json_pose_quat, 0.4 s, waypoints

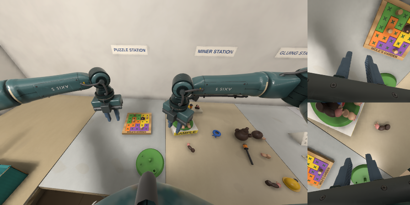R 400 -108 121, 1 -1 -100, -74 -67 0, 30. L 466 172 123, 0 0 -100, 8 -100 0, 30. Base. Camera 115 -4 487, 79 -4 -62, -5 -100 0
{"right": {"position": [0.400, -0.108, 0.121], "rotation": [0.001, 0.914, -0.406, 0.004], "gripper": 0.030}, "left": {"position": [0.466, 0.172, 0.123], "rotation": [0.002, 0.999, 0.039, 0.002], "gripper": 0.030}, "base": [0.000, 0.000, 0.000]}

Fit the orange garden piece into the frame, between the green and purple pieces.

{"done": true}
